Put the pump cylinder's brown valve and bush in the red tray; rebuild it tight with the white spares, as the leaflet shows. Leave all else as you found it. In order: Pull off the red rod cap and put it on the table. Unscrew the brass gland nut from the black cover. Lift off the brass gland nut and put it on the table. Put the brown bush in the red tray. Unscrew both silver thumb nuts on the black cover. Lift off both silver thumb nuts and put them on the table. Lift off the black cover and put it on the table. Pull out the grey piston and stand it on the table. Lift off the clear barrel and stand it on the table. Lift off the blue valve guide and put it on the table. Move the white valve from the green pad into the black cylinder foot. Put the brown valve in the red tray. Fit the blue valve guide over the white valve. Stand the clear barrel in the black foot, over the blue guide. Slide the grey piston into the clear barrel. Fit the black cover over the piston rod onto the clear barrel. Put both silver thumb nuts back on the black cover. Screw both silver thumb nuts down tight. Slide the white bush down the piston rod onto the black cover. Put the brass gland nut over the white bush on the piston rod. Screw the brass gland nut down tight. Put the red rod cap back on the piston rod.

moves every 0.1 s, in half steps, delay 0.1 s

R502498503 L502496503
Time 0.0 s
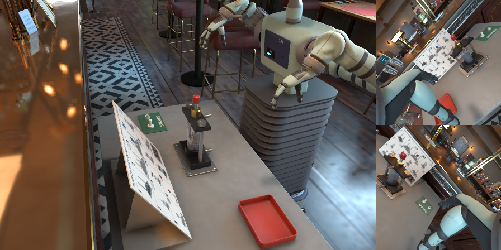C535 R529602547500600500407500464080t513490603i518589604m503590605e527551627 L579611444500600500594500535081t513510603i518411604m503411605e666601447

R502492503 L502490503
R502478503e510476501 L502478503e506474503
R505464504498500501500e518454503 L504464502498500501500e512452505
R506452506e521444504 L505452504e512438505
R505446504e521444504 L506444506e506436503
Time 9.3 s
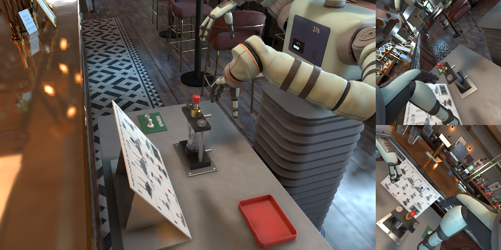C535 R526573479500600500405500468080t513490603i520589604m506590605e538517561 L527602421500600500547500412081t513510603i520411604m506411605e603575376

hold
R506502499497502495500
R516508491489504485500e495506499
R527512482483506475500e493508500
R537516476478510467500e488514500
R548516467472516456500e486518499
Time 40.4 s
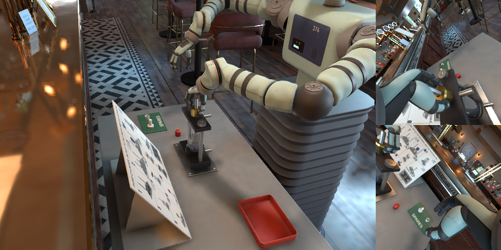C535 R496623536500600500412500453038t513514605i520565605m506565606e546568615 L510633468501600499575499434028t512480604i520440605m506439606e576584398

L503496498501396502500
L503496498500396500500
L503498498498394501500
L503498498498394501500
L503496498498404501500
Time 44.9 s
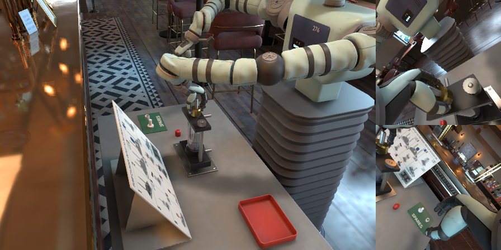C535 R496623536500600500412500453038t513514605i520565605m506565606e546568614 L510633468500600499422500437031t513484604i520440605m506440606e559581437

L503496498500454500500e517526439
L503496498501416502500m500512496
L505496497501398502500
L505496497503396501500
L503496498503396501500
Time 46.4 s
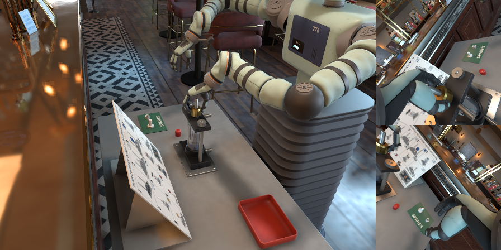C535 R496623536500600500412500453038t513514605i520565605m506565606e546568614 L510633468501600501600499507028t513481604i520440605m505440606e572587404

L504496500498404501500
L504496500498440501500
hold
L503496498497496499500
hold
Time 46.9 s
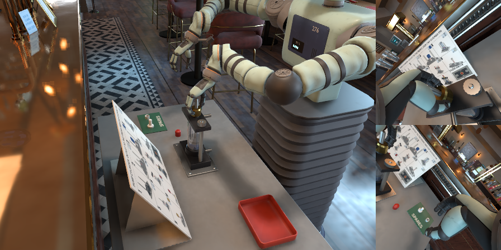C535 R495623536500600500412500453038t513514605i520565605m506565606e546568614 L510633468500600501574500567028t514481604i520440605m505440605e565585417

Lt501480495
Lt500485496i499509498m500509497
Lt500495499i499503499m500503499
L504496500500502500500t500501500i500499500m500499500
L504496500500504500500t500501500i500498500m500499500
L503498498501512502500t500502500i500498500m500498500
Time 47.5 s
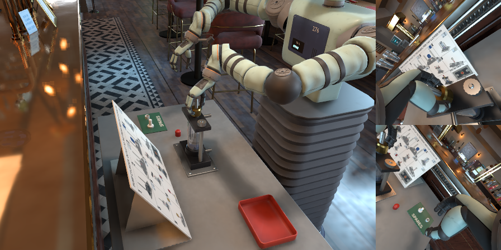C535 R496623536500600500412500453038t513514605i520565605m506565606e546568614 L510633468500600500575500567030t514482604i520439605m505439606e564585418

L503498498502546499500t500502500i500498500m500498500
L503498498502584499500t500505500i500495500m500494500
L503498498501600502500t499506500i500495500m500494499e541512432
L503496498501604502500t499504500
L503496498500606500500m501499500
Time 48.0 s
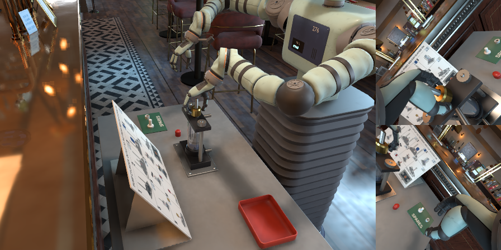C535 R496623536500600500412500453038t513514605i520565605m506565606e546568614 L510633468501600500598499519041t514487604i520434605m505434605e571588407

L502496499503606501500
L502496499503606501500
L501496497503604501500
L499496498503604501500
L500496500502604499500
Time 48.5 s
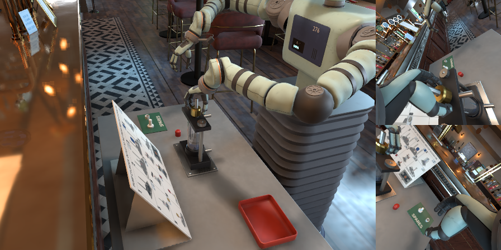C535 R496623536500600500412500453038t513514605i520565605m506565606e546568615 L510633467501600499569498427044t513489604i520432605m506432605e577586398

L503496501502604499500
L503496501502604499500
L503496501502606499500
L504496502502604499500
L504496502500604500500
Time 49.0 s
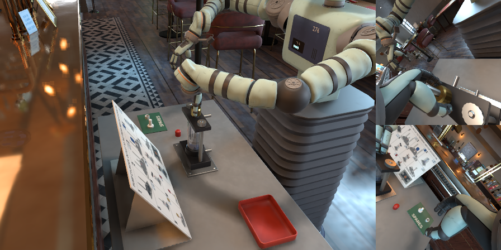C535 R496623536500600501412500453038t513514605i520565605m506565606e546568614 L510633467500600500476500403044t513489604i520432605m506433605e567587414

L503496501498598501500
L504494500497560499500
L506494499497520499500
hold
hold
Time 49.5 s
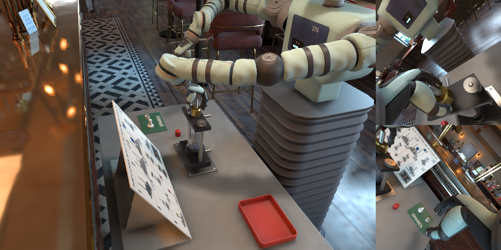C535 R495623536500600500412500453038t513514605i520565605m506565606e546568614 L510633468500600501421501438044t513489604i520432605m506433605e559582437

L505498497498500501500
hold
Lt499495500i500505500m500505500
hold
L504496500t500495500i500505500m500505500
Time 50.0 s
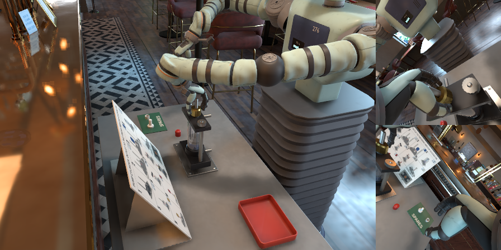C535 R496623536500600500412500453038t513514605i520565605m506565606e546568615 L510633468500600500421500438042t513488604i520433605m506433605e559582437

Lt500496500i500505500m500506500
L503496498500498500500t500496500i500505500m500505500
Lt500501500i500505500m500506500
Lt500499500i499501500m500502499
L504498500500498500500t501491499i499504499m499505498
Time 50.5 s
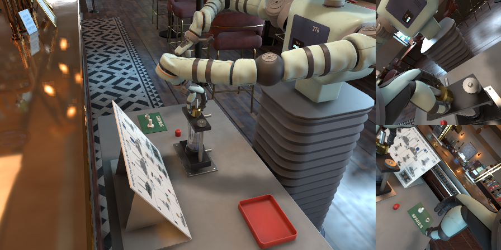C535 R496623536500600500412500453038t513514605i520565605m506565606e546568614 L510633468500600500422500438032t513484605i521440606m506440606e559581438

L503498498500496500500t502482496i499507498m499508496
L503498498500496500500t502477494i499510497m499511496
L503496498500474500500
L503496498500432500500i498511497m500512496
L505496497501404502500
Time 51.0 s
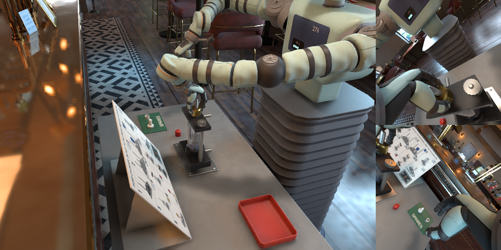C535 R496623536500600500412500453038t513514605i520565605m506565606e546568614 L510633468501600499428500430028t513482604i521441605m505440605e560582434

L505496497501396502500
L503496498501396502500i499510498
L503496498501396502500e547504419
L503496498503396501500
L502496496503396501500
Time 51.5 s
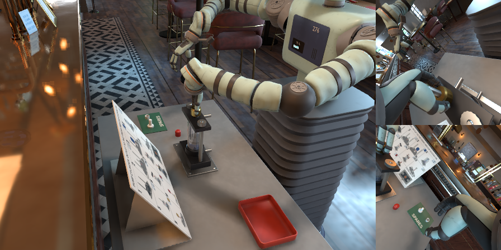C535 R496623536500600500412500453038t513514605i520565605m506565606e546568615 L510633468501600498515498401028t512482604i520442605m506440605e572588406

L505498497503396501500
L505498497501396502500
L505498497501396502500
L505496497501396502500
L503496498500396500500
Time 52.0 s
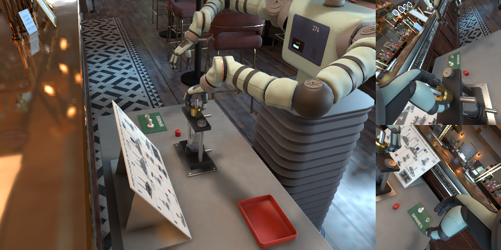C535 R495623536500600500412500453038t513514605i520565605m506565606e546568615 L510633468501600500591499459028t512481604i521441605m506440605e575583399

L504498500498396501500
L504496500498394501500
L503496498498396501500
L504496500498420501500
L504496500497462499500
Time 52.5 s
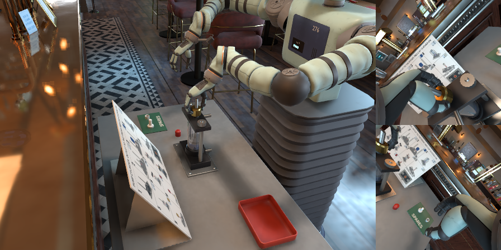C535 R495623536500600500412500453038t513514605i520565605m506565606e546568614 L510633468500600502584499554028t513481604i521441605m506440605e566582414

L503496498497490499500
hold
hold
Lt501489498i499506499m499506499
L504496500500502500500t499500500i500501500m500500501
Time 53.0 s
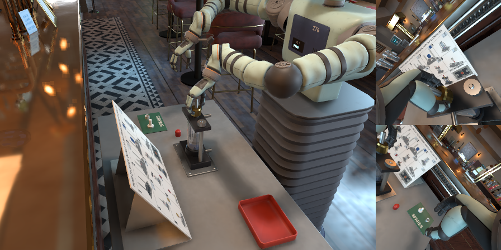C535 R496623536500600500412500453038t513514605i520565605m506565606e546568614 L510633468500600500574500567028t513481604i521441605m506440605e564580418

L504496500500504500500t500501500i500499500m500499500
L503498498500512500500t500501500i500498500m500499500
L503498498500546500500t500502500i500498500m500498499
L503498498502584499500t500502500i500498500m500497500
L503496498503600501500t500506500i500493500m500493500
